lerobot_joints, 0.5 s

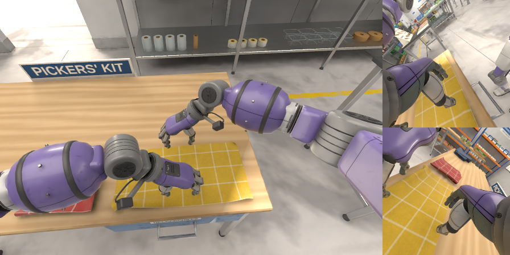R joints 72 27 -75 81 87 -57 -49, 461 5 869, -1 0 -100, -2 100 0, 60, tips 15 10 125, 21 84 126, 4 84 125, -12 84 122. L joints 59 43 -77 121 61 -53 -19, 296 8 870, 0 0 -100, -2 100 0, 59, tips 15 -10 124, 21 -84 125, 4 -84 125, -12 -85 122. Torso joints 496. Base. Head -5 52. Camera 124 -7 1382, 61 -5 -79, -9 -100 0
{"right_j1.pos": 72.5, "right_j2.pos": 26.5, "right_j3.pos": -74.6, "right_j4.pos": 80.9, "right_j5.pos": 87.4, "right_j6.pos": -57.1, "right_j7.pos": -48.7, "right_grip.pos": 62, "right_thumb_x.pos": 15.1, "right_thumb_y.pos": 9.6, "right_thumb_z.pos": 124.6, "right_index_x.pos": 20.9, "right_index_y.pos": 84.1, "right_index_z.pos": 125.5, "right_middle_x.pos": 4.2, "right_middle_y.pos": 84.4, "right_middle_z.pos": 125.0, "right_ring_x.pos": -12.2, "right_ring_y.pos": 84.5, "right_ring_z.pos": 122.0, "left_j1.pos": 59.1, "left_j2.pos": 42.8, "left_j3.pos": -77.0, "left_j4.pos": 120.7, "left_j5.pos": 61.4, "left_j6.pos": -53.5, "left_j7.pos": -18.5, "left_grip.pos": 62, "left_thumb_x.pos": 15.1, "left_thumb_y.pos": -9.7, "left_thumb_z.pos": 124.2, "left_index_x.pos": 20.8, "left_index_y.pos": -84.0, "left_index_z.pos": 125.1, "left_middle_x.pos": 4.1, "left_middle_y.pos": -84.1, "left_middle_z.pos": 125.2, "left_ring_x.pos": -12.3, "left_ring_y.pos": -84.8, "left_ring_z.pos": 122.0, "t1.pos": 495.7, "forward.pos": 0.0, "left.pos": 0.0, "turn_left.pos": 0.0, "pan.pos": -4.9, "tilt.pos": 52.0}

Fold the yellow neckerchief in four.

{"right_j1.pos": 69.0, "right_j2.pos": 24.2, "right_j3.pos": -75.2, "right_j4.pos": 75.2, "right_j5.pos": 87.1, "right_j6.pos": -54.0, "right_j7.pos": -53.6, "right_grip.pos": 62, "right_thumb_x.pos": 15.1, "right_thumb_y.pos": 9.4, "right_thumb_z.pos": 124.6, "right_index_x.pos": 20.9, "right_index_y.pos": 84.3, "right_index_z.pos": 125.5, "right_middle_x.pos": 4.3, "right_middle_y.pos": 84.5, "right_middle_z.pos": 125.0, "right_ring_x.pos": -12.2, "right_ring_y.pos": 83.8, "right_ring_z.pos": 122.0, "left_j1.pos": 55.9, "left_j2.pos": 40.6, "left_j3.pos": -78.7, "left_j4.pos": 114.4, "left_j5.pos": 59.4, "left_j6.pos": -49.3, "left_j7.pos": -22.1, "left_grip.pos": 62, "left_thumb_x.pos": 15.2, "left_thumb_y.pos": -9.5, "left_thumb_z.pos": 124.2, "left_index_x.pos": 20.8, "left_index_y.pos": -84.2, "left_index_z.pos": 125.1, "left_middle_x.pos": 4.1, "left_middle_y.pos": -84.3, "left_middle_z.pos": 125.2, "left_ring_x.pos": -12.2, "left_ring_y.pos": -84.4, "left_ring_z.pos": 122.0, "t1.pos": 495.8, "forward.pos": 0.0, "left.pos": 0.1, "turn_left.pos": 0.0, "pan.pos": -5.1, "tilt.pos": 51.9}
